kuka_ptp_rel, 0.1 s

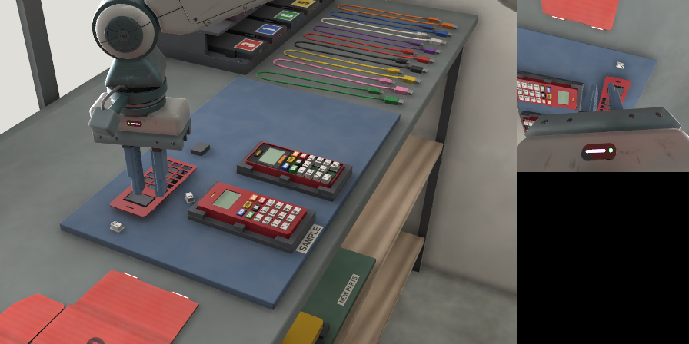R joints -19 57 5 56 -5 68 101, 690 243 68, 0 -1 -100, 98 22 0, 19. Torso joints 482. Camera 301 816 556, 31 -76 -57, -92 -38 0

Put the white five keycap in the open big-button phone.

PTP_REL {A1 -1.01, A2 3.89, A3 -1.05, A4 -7.17, A5 0.89, A6 3.37, A7 5.38}
